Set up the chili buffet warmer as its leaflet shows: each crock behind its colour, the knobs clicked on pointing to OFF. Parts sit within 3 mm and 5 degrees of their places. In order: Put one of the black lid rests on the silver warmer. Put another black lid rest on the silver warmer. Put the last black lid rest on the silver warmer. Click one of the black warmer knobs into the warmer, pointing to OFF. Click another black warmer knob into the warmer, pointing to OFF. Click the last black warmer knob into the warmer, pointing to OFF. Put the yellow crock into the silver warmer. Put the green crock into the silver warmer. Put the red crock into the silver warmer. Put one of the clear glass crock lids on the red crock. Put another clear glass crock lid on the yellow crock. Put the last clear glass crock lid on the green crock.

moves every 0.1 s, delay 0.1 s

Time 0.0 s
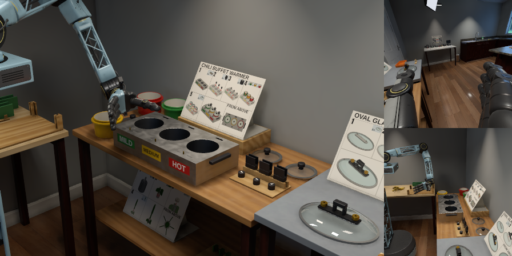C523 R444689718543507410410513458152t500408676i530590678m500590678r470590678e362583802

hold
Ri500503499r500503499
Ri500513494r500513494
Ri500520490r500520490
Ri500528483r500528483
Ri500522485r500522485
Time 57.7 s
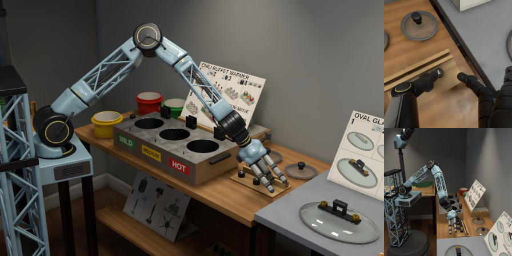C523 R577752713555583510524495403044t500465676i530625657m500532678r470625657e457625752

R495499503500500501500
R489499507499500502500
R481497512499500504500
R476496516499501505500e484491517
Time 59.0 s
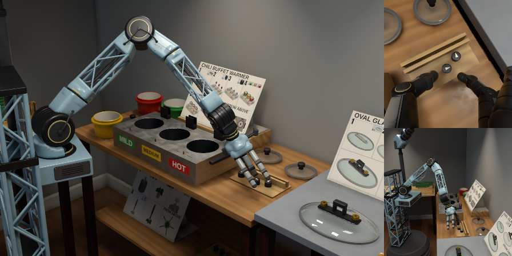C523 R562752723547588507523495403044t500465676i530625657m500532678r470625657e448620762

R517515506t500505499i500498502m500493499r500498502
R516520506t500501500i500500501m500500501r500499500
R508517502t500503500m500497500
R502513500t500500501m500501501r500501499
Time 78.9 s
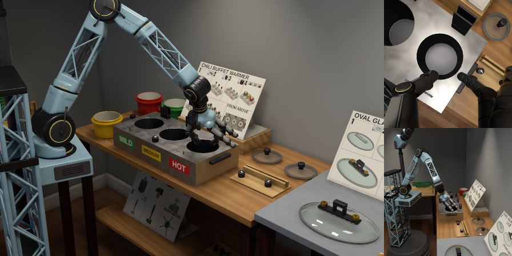C523 R517730746514594532596495473043t500465676i530625657m500532678r470625657e420593748

R552507476497518500500e532525515
R551509476496518500500
R550513477497518500500
R550516478497517500500
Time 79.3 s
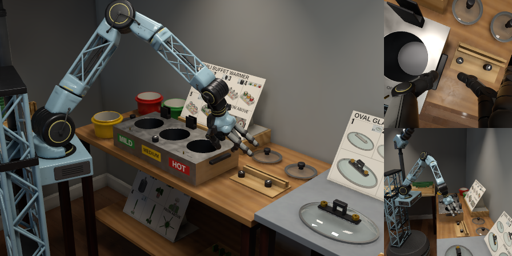C523 R538733736519595524587495450043t500465676i530625657m500532678r470625657e434604754

R550518477497517501500
R549519478497517501500e538541509
R549520477497517501500e538543507
R546520479498516501500e535542503
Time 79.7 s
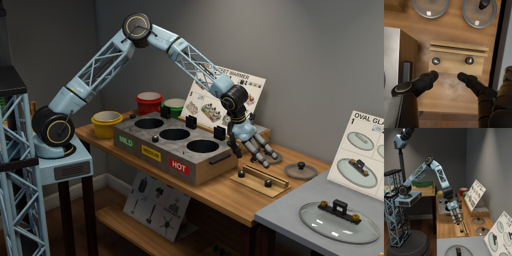C523 R558740727521597515572495431043t500465676i530625657m500532678r470625657e449619758

R540521482498514500500e531538499
R529520487499510500500e523531498
R517518493499506499500
R508513496
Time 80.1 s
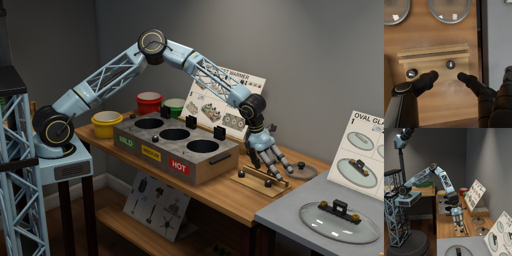C523 R574748719521597508558495419043t500465676i530625657m500532678r470625657e462635758

R503506499500501499500
hold
hold
hold
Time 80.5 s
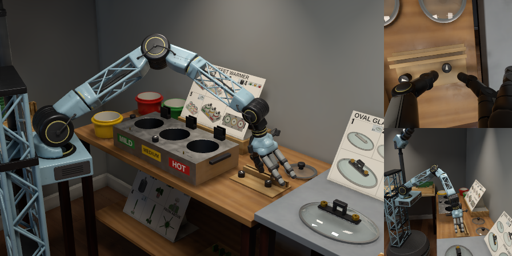C523 R576751718522597508556494417043t500465676i530625657m500532678r470625657e464638757

R504509504t500502500m500498500
R508518507t500503499i500499501m500496499r500499500
R507523506t500507498i500496504m500489497r500497503
R504519503t500502499i500500499m500497499r500500499
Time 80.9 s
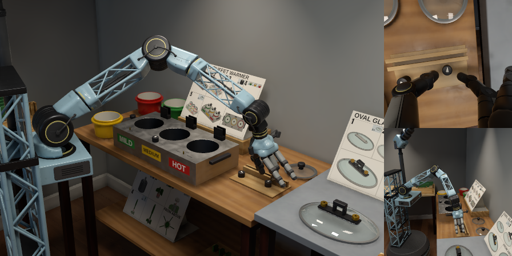C523 R578755720522597508556494417041t500467676i530624657m500531678r470624657e466640758

R500515500t500500501i500501499m500502501
R500512500t500498501i500503497r500501499
R500507500i500503497r500503497
R500502500i500504496r500503497
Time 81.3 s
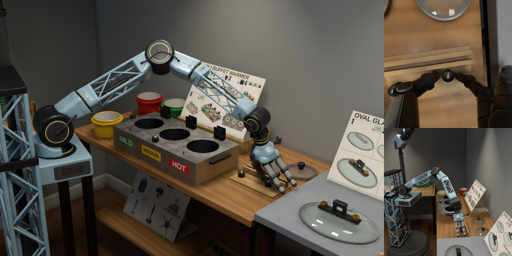C523 R579762720522597508556494417037t500468676i530622660m500529678r470620661e468644757

hold
Rr500505495
Rr500503497
Rt500503500i500504497m500496500r500505495
Rt500505500m500495500
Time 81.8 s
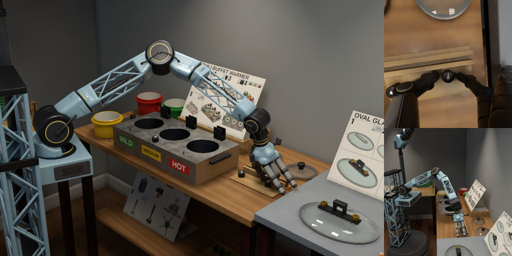C523 R579762721522597508556494417038t500468676i530621660m500530678r470620661e468644757

Rm500495500r500505495
Rt500505500m500495500
Rt500505500m500495500
Rt500505500m500495500
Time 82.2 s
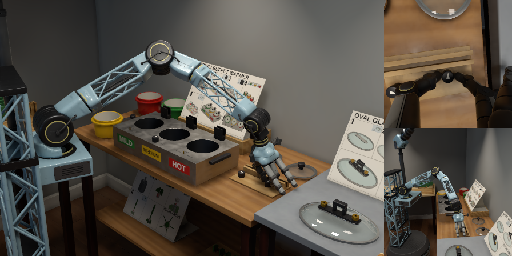C523 R579762720522597508556494417027t500473676i530624657m500524678r470619662e468644757

Rt500505498i500499501m500492497r500505496
Rt500516494i500495504m500474489r500502498
Rt500527488i500493506m500459478r500498502
Rt500530485i500493506m500455474r500493505
Rt500531485i500492506r500492506
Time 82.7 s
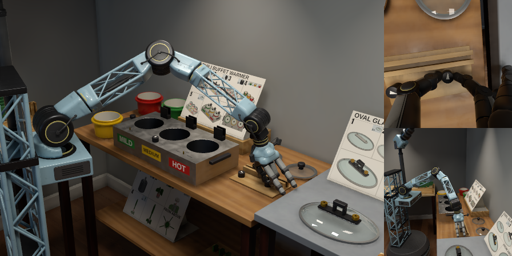C523 R579762720522597507556494417021t500476675i530620661m500521677r470620662e468644757

Rt500530486i500492506m500455475r500491507
Ri500492506r500492506
Ri500492505r500492505
Ri500492505r500496503
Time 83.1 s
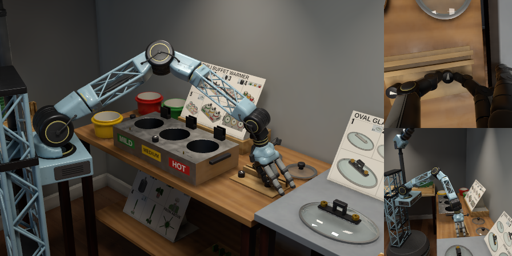C523 R579762720522597508556494417021t500477675i530611668m500521677r470611668e468644758

Ri500509493r500507495
Ri500517488r500507495
Ri500516488r500507495
Ri500511490r500507495
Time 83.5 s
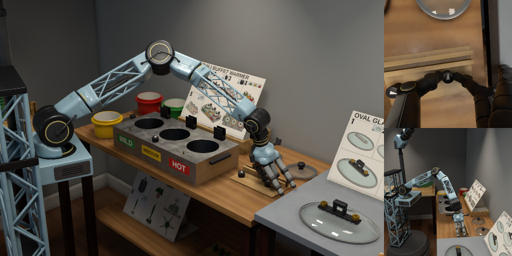C523 R579762720522597508556494417021t500477675i530618662m500521677r470610669e468644757

Rr500507495
Rr500507495
Rr500507495
hold
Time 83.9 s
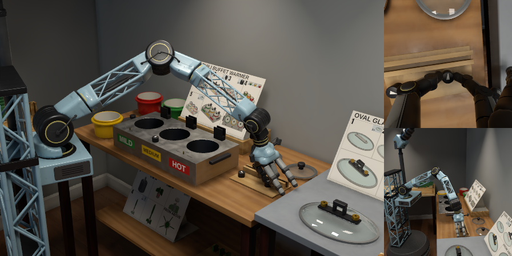C523 R579762720522597508556494417021t500477675i530626655m500521677r470616665e468644757

hold
Ri500500501r500510491
Rr500513488
Ri500500501r500515486
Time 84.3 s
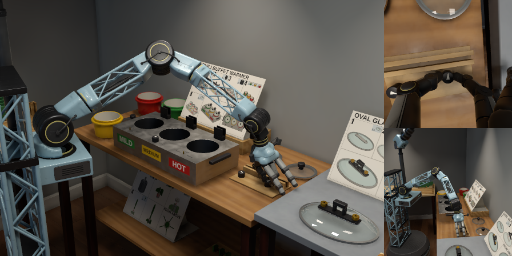C523 R579762721522597508556494417021t500477675i530627655m500521677r470619662e468644757

hold
Rr500510490
Ri500501499r500499501
R500498500
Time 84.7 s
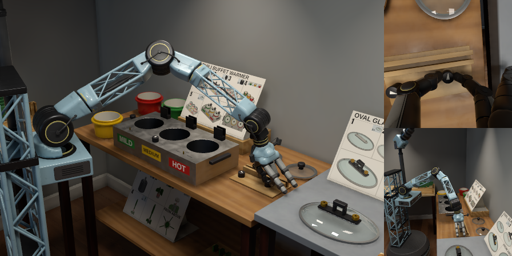C523 R579762720522597508556494417021t500477675i530625657m500521677r470633648e468644757

R499492500
R498484500e495494504
R493474502
R486467504500499500500
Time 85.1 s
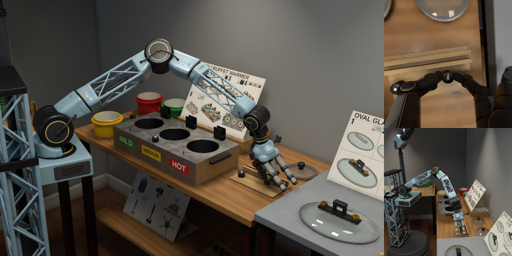C523 R578758720522597508556494417021t500477675i530625657m500521677r470628654e467642758

R471467508
R458473510500498500500
R450478513e462461515
R448479513499497501500e460463513
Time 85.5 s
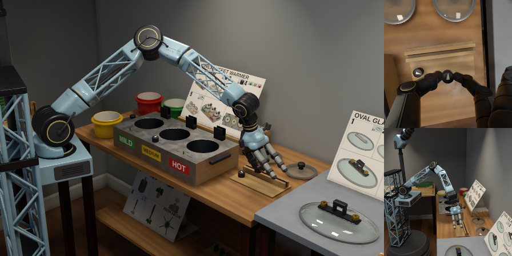C523 R566746724523597508557493418021t500477675i530625657m500521677r470628654e457630761

R448479513499497501500e459464510
R447479513500497501500e458465507
R447480512500498502500e457466505
R447482513500498502500e456467502
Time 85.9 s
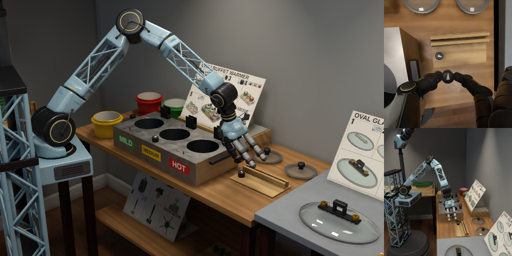C523 R545737729523597509560493420021t500477675i530625657m500521677r470628654e440614765

R447485513500497501500e455469499
R445488513500497501500
R445491513499497502500
R445492514499497502500
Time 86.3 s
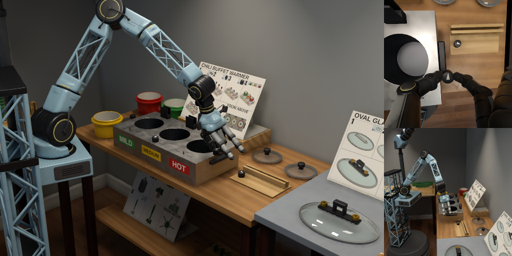C523 R523731734523597510563493422021t500477675i530625657m500521677r470628654e421600764

R445492514
R445493513500498501500e453476486
R451497512500497501500e460481486
R459502510e469486487
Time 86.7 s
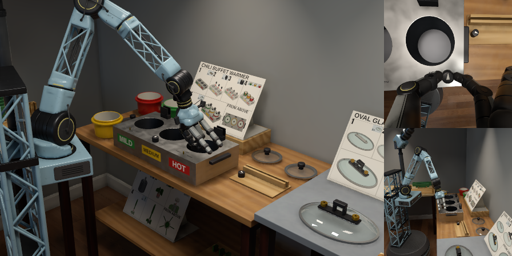C523 R501728739522597510565493424021t500477675i530625657m500521677r470628654e402589759

R473507507e483493493
R485509504
R494507502500499501500
R498503500
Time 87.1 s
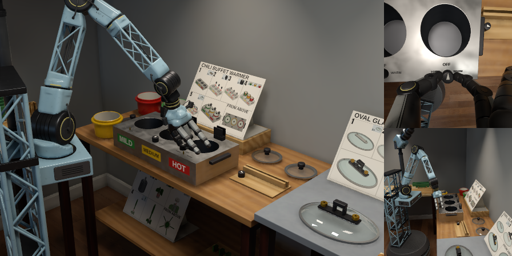C523 R491731742522597510566493425021t500477675i530625657m500521677r470628654e393585755

hold
hold
hold
hold
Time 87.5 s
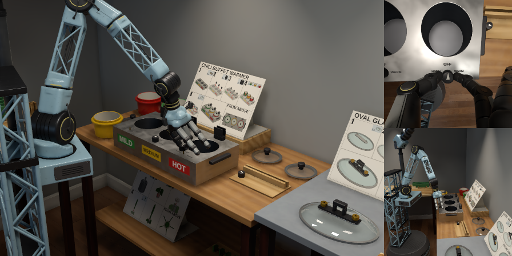C523 R491731742521597511567494426021t500477675i530625657m500521677r470628654e393585755

R500500500
R501501501
R503502502500499500500
R503503502
R502503501499499500500
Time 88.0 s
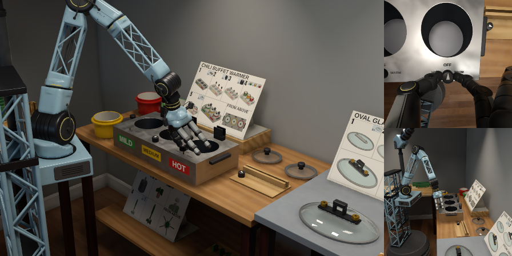C523 R492732742521597511567494426021t500477675i530625657m500521677r470628654e394586756

R501503500
R500505500
R500506499
R500506499
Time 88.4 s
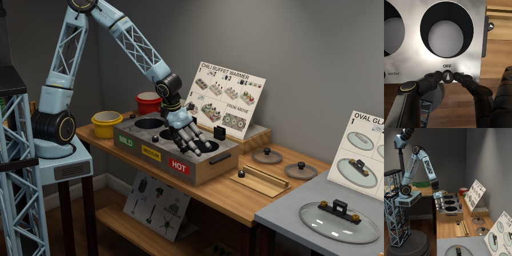C523 R492733742521597510568493427021t500477675i530625657m500521677r470628654e395587757

R500506500
R500506500
R500506500
R500506500
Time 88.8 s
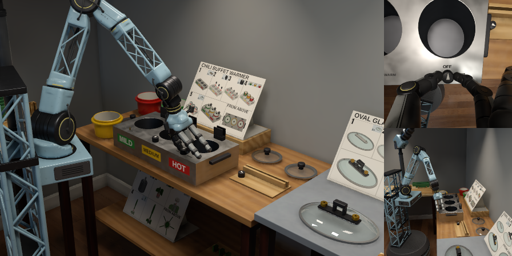C523 R492736742521597510568493427021t500477675i530625657m500521677r470628654e397587757

R500500500
hold
R500500500
hold
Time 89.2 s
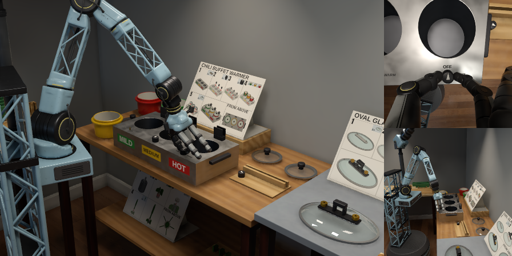C523 R492736742521597510568493427021t500477675i530625657m500521677r470628654e398587757

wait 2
R500503500
R500505500
R500506500
R500507500
R500507500
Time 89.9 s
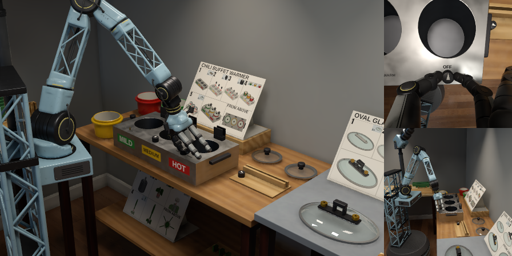C523 R492736742521597510568493427021t500477675i530625657m500521677r470628654e398587757

hold
R500503500
R500501500
R500499500
R500498500
